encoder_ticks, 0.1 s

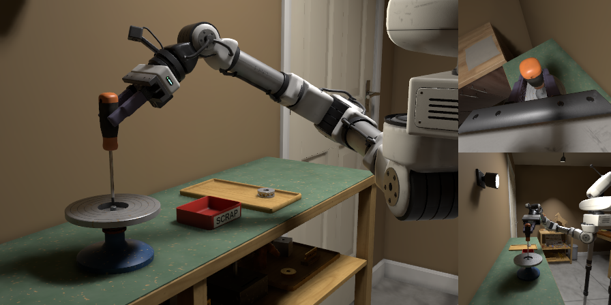R joints 47 96 -60 107 -69 62 -6, 723 210 267, 25 78 -58, 95 -31 0, 33. Torso joints 572. Base. Camera -30 855 405, 60 -78 -21, -79 -61 -1
2580,3136,1368,3270,1267,2754,1981,33,572,0,0,2048

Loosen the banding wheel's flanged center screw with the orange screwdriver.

2582,3133,1364,3275,1263,2750,1982,20,572,0,0,2048
